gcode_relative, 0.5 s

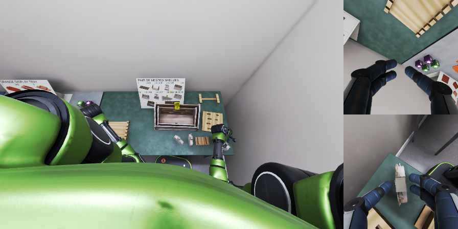R 354 -363 119, -33 -38 -87, -78 63 2, 30, tips 0 -24 146, 12 23 147, -12 23 147. L 301 573 317, 45 30 -84, -68 73 -11, 14, tips 0 16 145, 12 -16 147, -12 -15 147. Base. Camera 91 14 1021, 41 9 -91, 21 -98 0

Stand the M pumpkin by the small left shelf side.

T1 G91 G1 X0.0 Y0.0 Z0.0 A0.0 B0.0 C0.0 S12.1
T1 M100 (thumb) 0.0 4.1 0.1
T1 M100 (index) 0.0 -3.9 0.3
T1 M100 (middle) 0.0 -7.3 0.0
T2 G91 G1 X0.0 Y0.0 Z0.0 A0.0 B0.0 C0.0 S14.5
